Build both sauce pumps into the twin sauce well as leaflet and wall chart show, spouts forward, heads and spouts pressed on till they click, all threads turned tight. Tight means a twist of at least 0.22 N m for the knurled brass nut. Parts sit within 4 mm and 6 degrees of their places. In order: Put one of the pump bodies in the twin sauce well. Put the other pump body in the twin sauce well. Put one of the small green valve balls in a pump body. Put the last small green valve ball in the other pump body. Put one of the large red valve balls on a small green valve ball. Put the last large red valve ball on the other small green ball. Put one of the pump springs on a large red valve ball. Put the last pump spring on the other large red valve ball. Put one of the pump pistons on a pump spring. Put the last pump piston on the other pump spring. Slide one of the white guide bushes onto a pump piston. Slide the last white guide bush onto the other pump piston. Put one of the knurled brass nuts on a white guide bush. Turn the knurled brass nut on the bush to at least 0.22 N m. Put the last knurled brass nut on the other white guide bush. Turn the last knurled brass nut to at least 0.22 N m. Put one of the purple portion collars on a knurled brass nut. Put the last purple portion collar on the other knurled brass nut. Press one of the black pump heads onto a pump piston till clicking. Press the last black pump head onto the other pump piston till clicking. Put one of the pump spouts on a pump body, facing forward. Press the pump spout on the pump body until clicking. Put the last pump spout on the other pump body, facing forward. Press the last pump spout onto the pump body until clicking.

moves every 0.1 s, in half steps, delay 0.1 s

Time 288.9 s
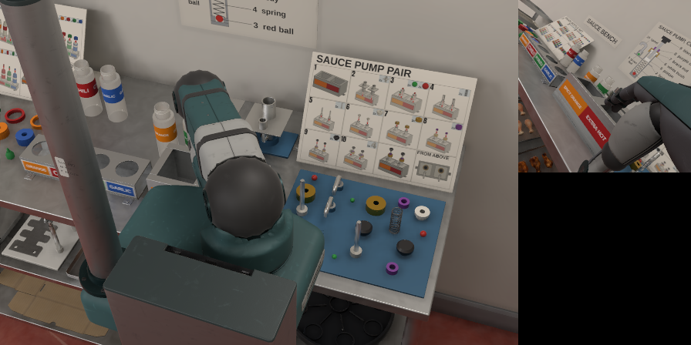C546 R467802485484588545481453586096t515488623i521606624m504606625e468705498

hold
B500500498
B500500494
B500500486
B500500479
B500500472
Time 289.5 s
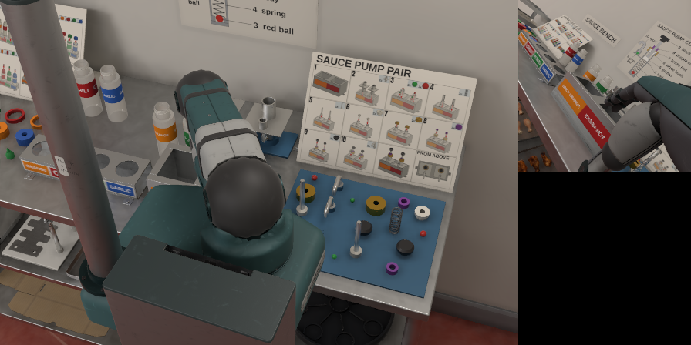C546 R468802485485588545483453586096t515488623i521606624m504606625e469705498

B500500465
B500500458
R502500501 B500500453
B500500447
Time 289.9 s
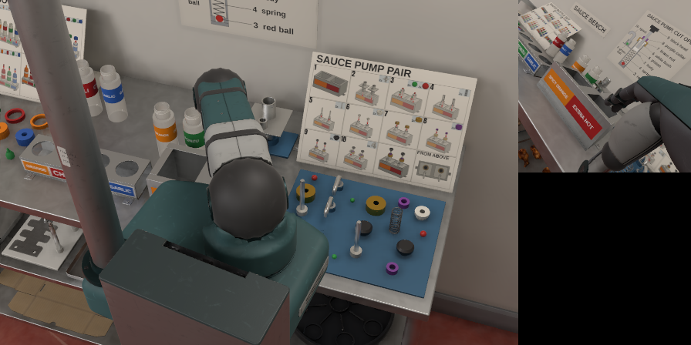C546 R476802486490588546491453588096t515488623i521606624m504606625e478705499

B500500441
B500500435
B500500431
R501500498 B500500426
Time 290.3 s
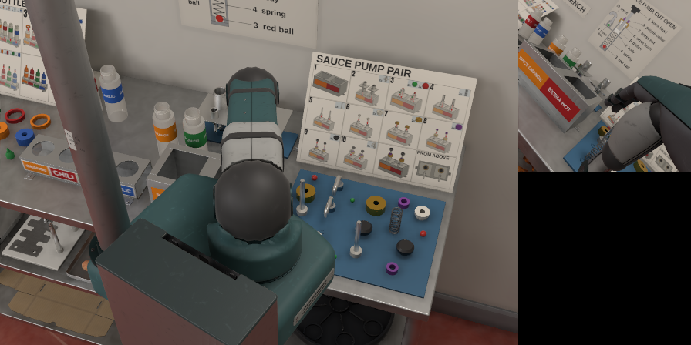C546 R489802486497588547506453588096t515488623i521606624m504606625e494705498

B500500423
B500500419
B500500417
B500500414
